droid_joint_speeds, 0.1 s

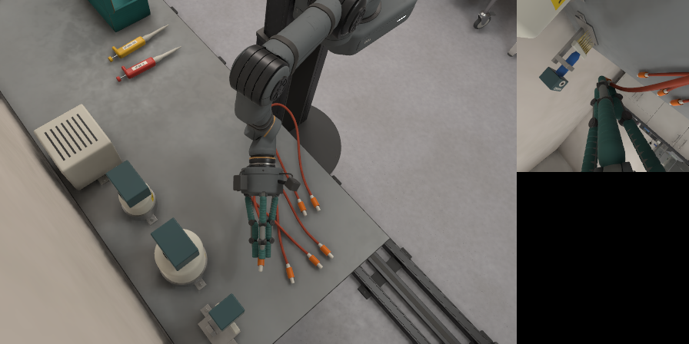R joints 68 8 74 123 -4 -100 110, 392 -560 108, 73 -58 -36, -28 23 -93, 17. Torso joints 804. Base. Camera 533 -759 1064, -29 31 -91, 63 77 6

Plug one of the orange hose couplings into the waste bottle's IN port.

[-0.47, 0.42, -0.14, 0.48, 0.95, -0.60, 0.39, 1.00, 0.000, 0.000, 0.000, 0.00]
